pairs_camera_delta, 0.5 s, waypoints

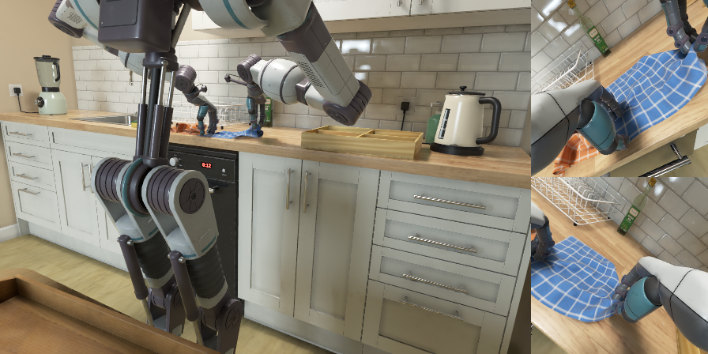R -42 -226 1471, -2 97 25, 32 -23 92, 0, tips 23 47 152, 32 66 154, 5 67 154. L -263 -209 1542, -3 97 26, -47 21 -86, 42, tips 21 -27 153, 30 -89 155, 6 -90 154. Base. Camera 1128, 3 -97 -25

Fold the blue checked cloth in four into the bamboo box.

R: position x=+0 y=+0 z=+0 rotation rx=+0.0 ry=-0.6 rz=+0.2 thumb thumb_x=+2 thumb_y=+25 thumb_z=-10 index index_x=-3 index_y=-18 index_z=-8 middle middle_x=+1 middle_y=-8 middle_z=-4 | L: position x=+3 y=+7 z=+9 grip=-1 thumb thumb_x=+0 thumb_y=+0 thumb_z=+0 index index_x=+0 index_y=+0 index_z=+0 middle middle_x=+0 middle_y=+0 middle_z=+0 | base forward=+0 left=+0 turn_left=+0.0
